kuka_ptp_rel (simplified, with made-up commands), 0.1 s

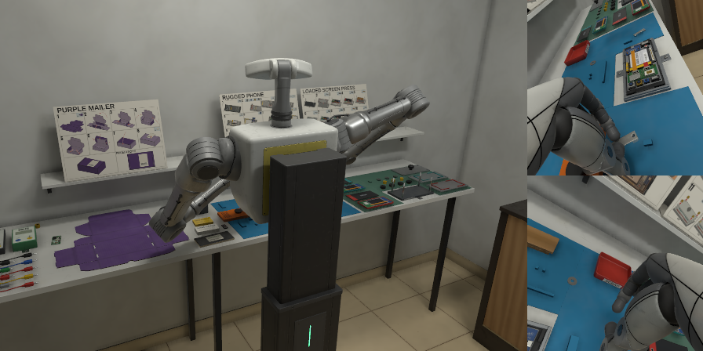R joints 78 105 -124 135 12 -41 104, 462 -461 152, -1 0 -100, 97 -24 -1, 5, tips 17 35 122, 18 66 124, 7 47 80, -11 43 72. L joints 33 17 -53 117 42 -78 9, 463 -88 69, -11 -3 -99, -35 94 1, 0, tips 18 -40 122, 19 -60 124, 7 -48 70, -11 -46 62. Torso joints 819. Base. Camera -1135 665 896, 83 -43 -35, -45 -89 2

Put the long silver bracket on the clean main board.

R: PTP_REL {A1 -0.03, A2 -0.05, A3 -0.01, A4 -0.01, A5 -0.07, A6 -0.02, A7 0.07}
R: GRIP(5.1)
L: PTP_REL {A1 2.82, A2 -2.10, A3 -2.32, A4 -3.02, A5 1.06, A6 1.56, A7 0.06}
L: GRIP(0.1)
